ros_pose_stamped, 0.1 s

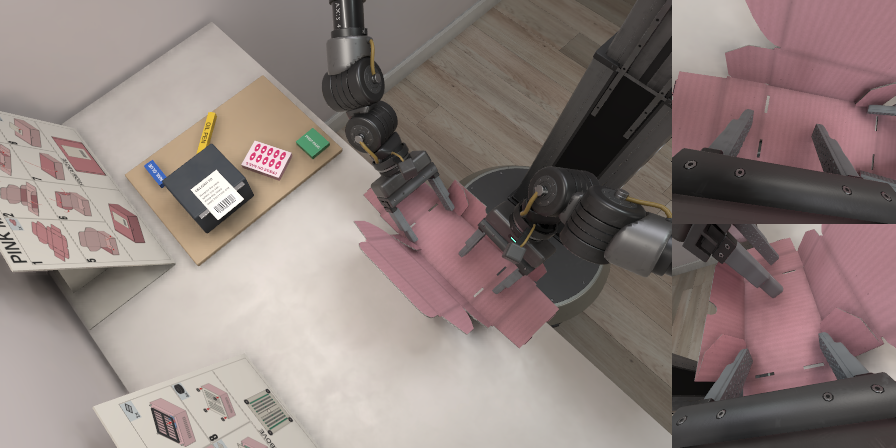R 408 -94 17, 2 78 -63, 100 -3 0, 85. L 413 38 30, 47 -8 -88, -7 -100 6, 75. Base. Camera 742 107 864, -22 -34 -91, -74 67 -7
right_pose: {position: {x: 0.4082, y: -0.0940, z: 0.0169}, orientation: {x: -0.647, y: -0.630, z: -0.308, w: 0.299}}
right_gripper: {position: 0.0847}
left_pose: {position: {x: 0.4133, y: 0.0382, z: 0.0299}, orientation: {x: 0.969, y: -0.026, z: 0.242, w: 0.037}}
left_gripper: {position: 0.0748}
base: {forward: 0.0000, left: 0.0000, turn_left: 0.000}

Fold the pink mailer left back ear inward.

right_pose: {position: {x: 0.4073, y: -0.0950, z: 0.0101}, orientation: {x: -0.649, y: -0.633, z: -0.303, w: 0.294}}
right_gripper: {position: 0.0849}
left_pose: {position: {x: 0.4130, y: 0.0423, z: 0.0436}, orientation: {x: 0.967, y: -0.042, z: 0.219, w: 0.126}}
left_gripper: {position: 0.0430}
base: {forward: 0.0001, left: 0.0000, turn_left: 0.000}
